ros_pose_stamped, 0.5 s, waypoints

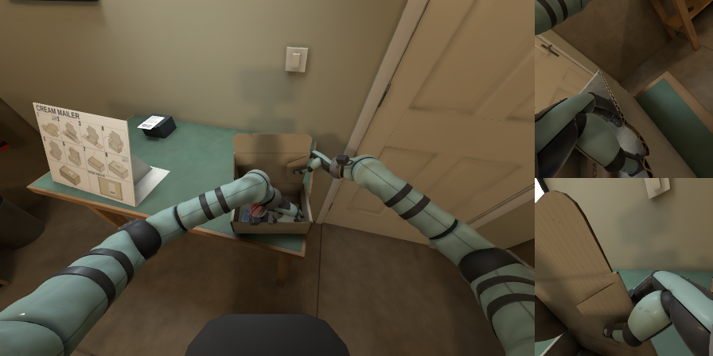R 556 -89 158, -7 90 -42, 100 8 0, 9, tips 13 16 104, 18 37 104, 3 38 103. L 436 -65 14, 0 -1 -100, 0 100 -1, 53, tips 13 -6 104, 18 -71 105, 4 -70 105. Base. Head 0 40. Camera 148 -1 556, 67 0 -74, 0 -100 0
right_pose: {position: {x: 0.5560, y: -0.0886, z: 0.1583}, orientation: {x: -0.572, y: -0.620, z: -0.365, w: 0.393}}
right_gripper: {position: 0.0089}
right_thumb: {thumb_x: 0.0133, thumb_y: 0.0159, thumb_z: 0.1041}
right_index: {index_x: 0.0185, index_y: 0.0367, index_z: 0.1036}
right_middle: {middle_x: 0.0034, middle_y: 0.0380, middle_z: 0.1035}
left_pose: {position: {x: 0.4357, y: -0.0646, z: 0.0142}, orientation: {x: 0.002, y: 1.000, z: -0.005, w: 0.000}}
left_gripper: {position: 0.0526}
left_thumb: {thumb_x: 0.0125, thumb_y: -0.0056, thumb_z: 0.1037}
left_index: {index_x: 0.0181, index_y: -0.0713, index_z: 0.1051}
left_middle: {middle_x: 0.0037, middle_y: -0.0704, middle_z: 0.1046}
base: {forward: 0.0000, left: 0.0000, turn_left: 0.000}
head: {pan: 0.000, tilt: 0.699}

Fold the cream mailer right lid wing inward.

right_pose: {position: {x: 0.5417, y: -0.1109, z: 0.1577}, orientation: {x: -0.575, y: -0.620, z: -0.364, w: 0.391}}
right_gripper: {position: 0.0681}
right_thumb: {thumb_x: 0.0132, thumb_y: -0.0075, thumb_z: 0.1035}
right_index: {index_x: 0.0164, index_y: 0.0793, index_z: 0.1016}
right_middle: {middle_x: 0.0035, middle_y: 0.0733, middle_z: 0.1048}
left_pose: {position: {x: 0.4356, y: -0.0633, z: 0.0057}, orientation: {x: 0.002, y: 1.000, z: -0.006, w: 0.000}}
left_gripper: {position: 0.0511}
left_thumb: {thumb_x: 0.0123, thumb_y: -0.0074, thumb_z: 0.1042}
left_index: {index_x: 0.0181, index_y: -0.0707, index_z: 0.1053}
left_middle: {middle_x: 0.0034, middle_y: -0.0712, middle_z: 0.1050}
base: {forward: 0.0000, left: -0.0002, turn_left: 0.000}
